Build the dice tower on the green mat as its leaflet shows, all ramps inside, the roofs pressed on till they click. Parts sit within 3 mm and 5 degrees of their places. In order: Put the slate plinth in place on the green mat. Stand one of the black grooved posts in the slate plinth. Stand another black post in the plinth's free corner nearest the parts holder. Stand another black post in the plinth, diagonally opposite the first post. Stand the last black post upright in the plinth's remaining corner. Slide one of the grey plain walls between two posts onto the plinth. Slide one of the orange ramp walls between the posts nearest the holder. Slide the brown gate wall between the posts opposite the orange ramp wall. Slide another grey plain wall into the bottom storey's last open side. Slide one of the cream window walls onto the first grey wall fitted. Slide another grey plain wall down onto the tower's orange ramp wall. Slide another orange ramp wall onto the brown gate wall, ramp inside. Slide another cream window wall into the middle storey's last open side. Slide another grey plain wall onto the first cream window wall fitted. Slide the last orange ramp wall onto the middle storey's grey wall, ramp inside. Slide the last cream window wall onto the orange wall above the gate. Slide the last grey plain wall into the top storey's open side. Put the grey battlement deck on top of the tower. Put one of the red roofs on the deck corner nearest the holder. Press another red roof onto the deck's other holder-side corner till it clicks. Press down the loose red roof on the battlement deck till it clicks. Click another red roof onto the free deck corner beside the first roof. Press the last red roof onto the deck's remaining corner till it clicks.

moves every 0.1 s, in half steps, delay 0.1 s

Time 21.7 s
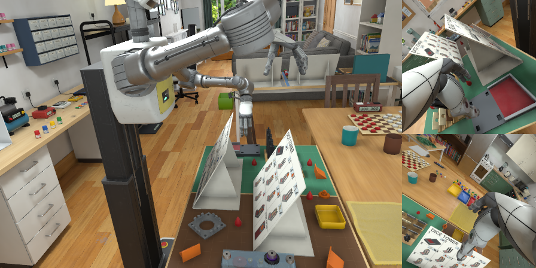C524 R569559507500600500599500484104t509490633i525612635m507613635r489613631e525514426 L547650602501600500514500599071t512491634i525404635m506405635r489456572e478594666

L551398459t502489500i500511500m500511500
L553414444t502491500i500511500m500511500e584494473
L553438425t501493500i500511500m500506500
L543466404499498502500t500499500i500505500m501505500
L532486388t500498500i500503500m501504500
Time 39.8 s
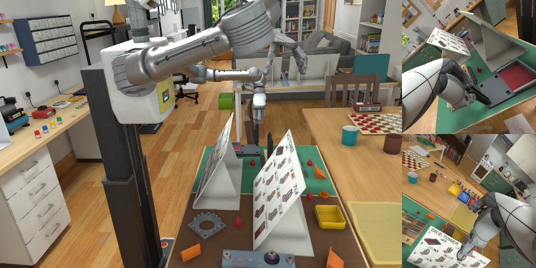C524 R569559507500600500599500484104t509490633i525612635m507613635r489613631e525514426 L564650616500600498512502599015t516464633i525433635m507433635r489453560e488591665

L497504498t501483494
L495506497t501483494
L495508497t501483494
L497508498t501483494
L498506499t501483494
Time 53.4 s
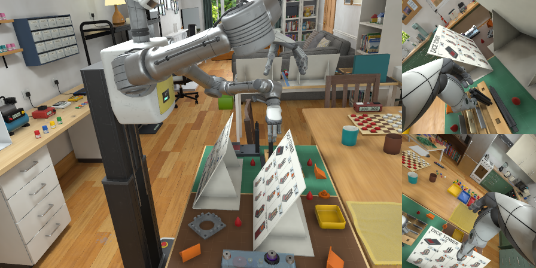C524 R569559507500600500599500484104t509490633i525612635m507613635r489613631e525514426 L571651562499600500509500600036t514475634i525423635m507423635r489457571e510606642

L498522499
L498510499
hold
L497498498
Lt500497500i500503500m500503500
Lt501494500i500506500m500507500
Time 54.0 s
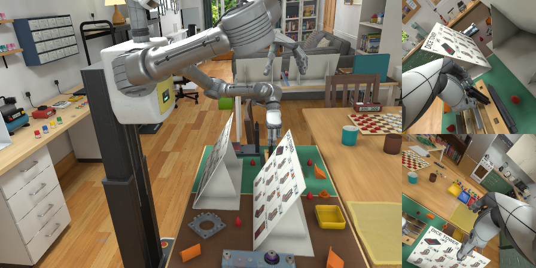C524 R569559507500600500599500484104t509490633i525612635m507613635r489613631e525514426 L571655562500600500509500600034t515474634i525424635m507424635r489457571e509607641

Lt501491500i500509500m500509500
Lt501491500i500510500m500510500
Lt500498500i500504500m500505500
Lt500502500i500502500m500501500
Lt500493498i499502499m499503498r500500499
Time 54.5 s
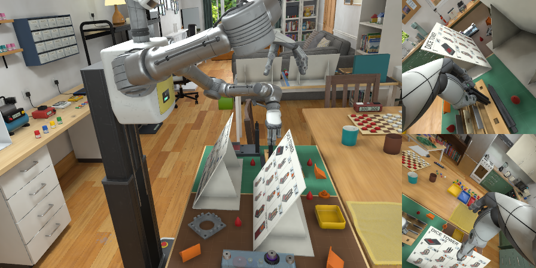C524 R569559507500600500599500484104t509490633i525612635m507613635r489613631e525514426 L571654562500600500509500600018t515468634i526433635m507433636r489457571e509607641

Lt502484495i499507498m499506497r500500497
Lt502479493i499509497m499509496
Lt502481494r500500497
L498490499t501481494i498510497m500509496r500500497
L498480499t501481494r500500497
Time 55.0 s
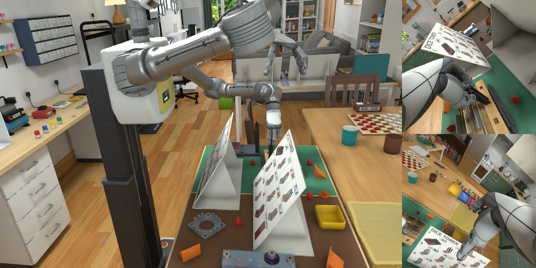C524 R569559507500600500599500484104t509490633i525612635m507613635r489613631e525514426 L571654562500600500509500600015t516465633i526434635m507434635r489457567e509607642

L498474499t501481494r500500497e507498497
L498472499t501481494r500499497
L497480498t501482493r500499497
L497490498t501482493
Lt501482493r500499498
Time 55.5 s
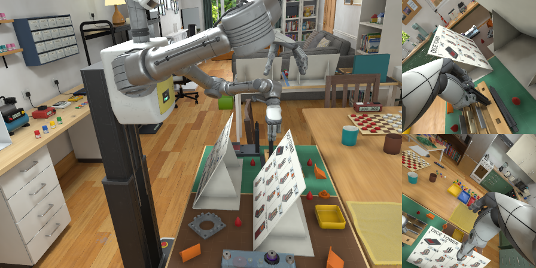C524 R569559507500600500599500484104t509490633i525612635m507613635r489613631e525514426 L571649562500600500509500600015t516465633i525434635m507434635r489456562e510606642

Lt501482494
Lt501482494r500499499
L492490505t501482494r500498499
L484480514t501482494
L467478536499502502500t501482494
L448484562499504502500t501482494
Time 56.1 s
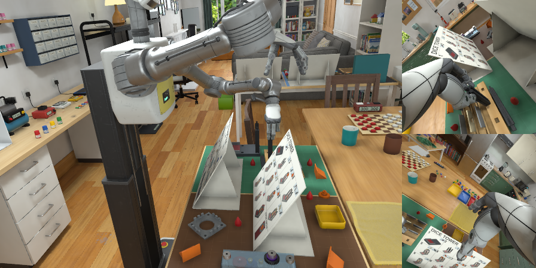C524 R569559507500600500599500484104t509490633i525612635m507613635r489613631e525514426 L569647564500600500509500600015t516465633i525434635m507434635r489453560e507604646

L432492580499506502500t500482494
L425494587499506502500t500482494
L425494587499506502500t500482494
L427494586499506502500t500482494
L433500578t500482494
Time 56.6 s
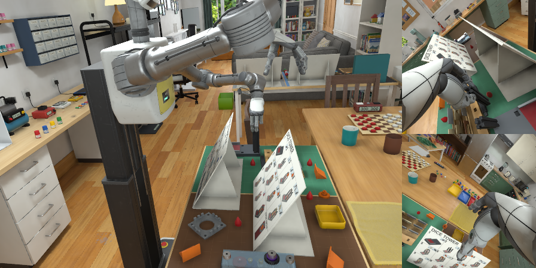C524 R569559507500600500599500484104t509490633i525612635m507613635r489613631e525514426 L551645586500600499514502599015t516465633i525434635m507434635r489453560e486593665

L443510566501504503500t500482494e439472532
L462520544501504503500t500482494
L483528520t500482494
L495526504t500482494
Lt500482494
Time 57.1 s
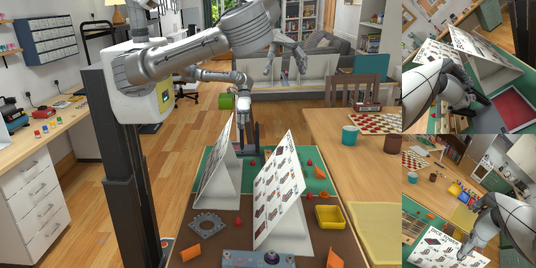C524 R569559507500600500599500484104t509490633i525612635m507613635r489613631e525514426 L541649599498600498516502599015t516465633i525434635m507434635r489453560e475590669

Lt500482494
Lt500482494
L497498498t500482494
L497500498t500482494
L499504497t499482494
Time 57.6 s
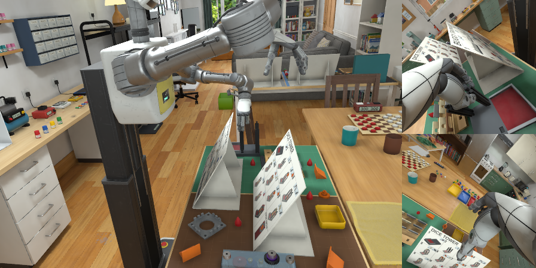C524 R569559507500600500599500484104t509490633i525612635m507613635r489613631e525514426 L541650599498600498516502599015t516465633i525434635m507434635r489453560e475591669

L499508497500502500500t499482494
L498512496t499482494
L497510498t499482494
Lt499482494
L498498499500500500500t499482494
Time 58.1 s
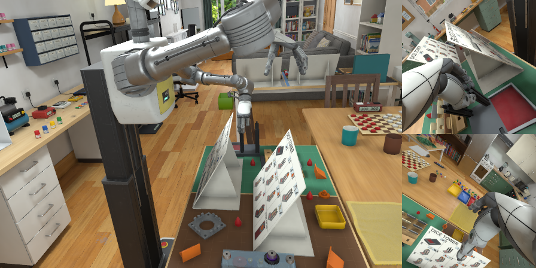C524 R569559507500600500599500484104t509490633i525612635m507613635r489613631e525514426 L541653599498600498517502598015t516465633i525434635m507434635r489453560e476592668

L498498499t499482494
Lt499482494
L497500498t499482494
L497504498t499482494
L498506499t499482494
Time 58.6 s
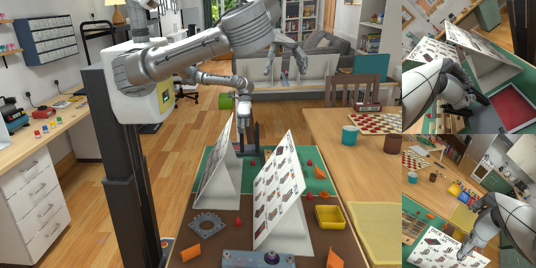C524 R569559507500600500599500484104t509490633i525612635m507613635r489613631e525514426 L541654599498600498517502598015t516465633i525434635m507434635r489453560e476592668

L498506499t499482494
L498504499t499482494
Lt499482494
Lt499491497i500505498m500505498
Lt500501500i500501500m500500501
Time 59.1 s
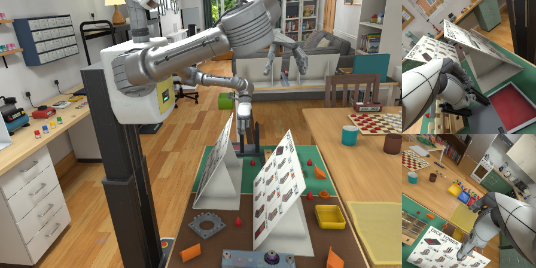C524 R569559507500600500599500484104t509490633i525612635m507613635r489613631e525514426 L541655599498600498517502598015t516465633i525434635m507434635r489453560e476593667

Li500499500m500499500
hold
Lt500500499i500499500m500499500
Lt500501500i500499500m500499500
Lt499505500i499494500m500494500
Lt499506501i500494500r500502505
Lt499504501
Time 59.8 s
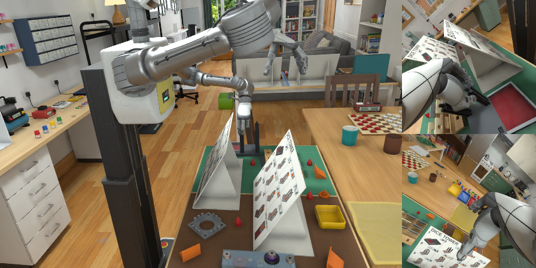C524 R569559507500600500599500484104t509490633i525612635m507613635r489613631e525514426 L541655599498600498517502598025t515470633i525429635m507429635r489453560e476593667

Lr500501506
L497484498r500501506
L497456498r500501505
L512440496501512498500t501496500i500504500m500503500r500501504
L535444490499530497500t501495500i500505500m500505500
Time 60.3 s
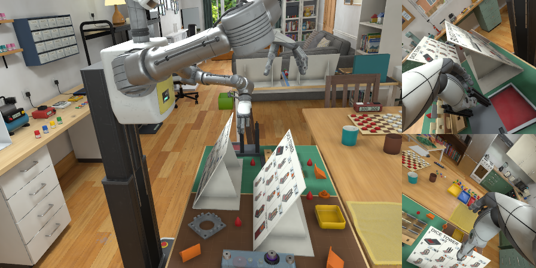C524 R569559507500600500599500484104t509490633i525612635m507613635r489613631e525514426 L541649599498600498518502598030t515473634i525427635m507427635r489456570e478589669

L557456485499548494500t501495500i500505500
L571468482500558493500t501496500i500505500m500505500
L571476479502562494500t501496500i500505500m500505500
L560484470503564492500t501496500i500505500m500505500
L547490461504564491500t501496500i500506500m500505500
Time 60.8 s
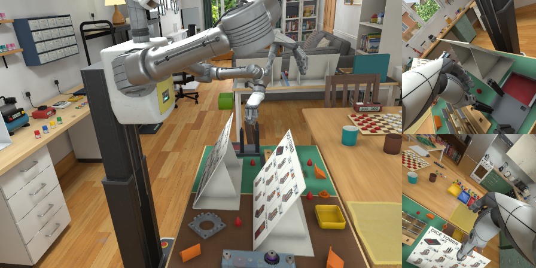C524 R570559507500600500599500484104t509490633i525612635m507613635r489613631e525514426 L558640595503600498562500578014t516465634i525435636m507435635r489456572e505590658

L538494453505564492500t501496500i500506500m500505500e596484441
L528514446505564492500t501496500i500506500m500505500e592470443
L516550442505560492500t501496500i500506500m500505500e575492436
L504580436507556493500t501496500m500505500e559514431
L496598433507554493500t501496500e547532423
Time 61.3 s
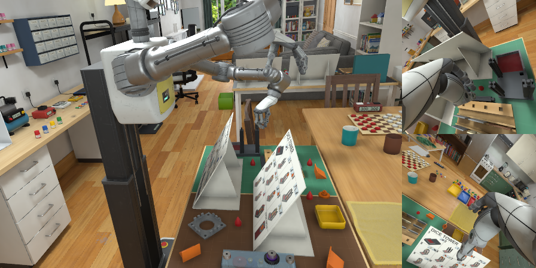C524 R569559507500600500599500484104t509490633i525612635m507613635r489613631e525514426 L567648581509600498595492530000t517459634i526444636m507443635r489456572e526588641

L494604436505550492500t501496500
L493604438505546492500t500498499i500502499m499502499
L491588451504536493500t501491497i499505498m499505498r500500498
L493562474503518495500t501490496m499505497r500500497
L495538492t500497499i499502499m500501499r500500497
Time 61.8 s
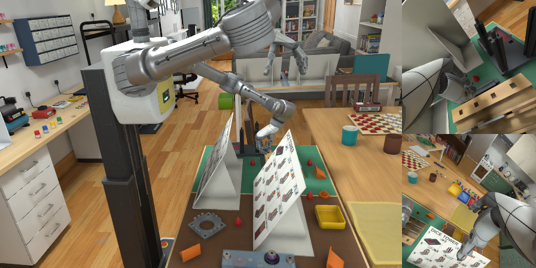C524 R569559507500600500599500484104t509490633i525612635m507613635r489613631e525514426 L566674566513599499599487489000t518455634i526446636m507447635r489456570e531599623

L496516500499500497500r500500497
Lr500500497
Lt500497499m500501500r500499497
Lt500497499
Lt500497499e512486496
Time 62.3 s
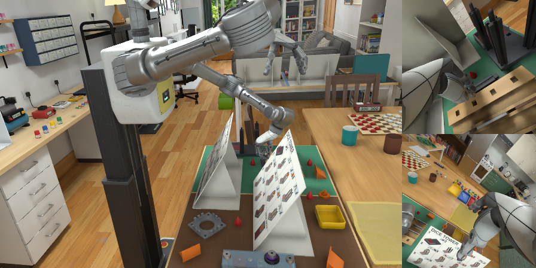C524 R569559507500600500599500484104t509490633i525612635m507613635r489613631e525514426 L566677566514599498598486488000t518456634i526445636m507446635r489456565e530600623

Lt500497499e529460500
Lt500497499e539442499
Lt500497499e541438496
Lt500497499e543434489
Lt500497499e539438485
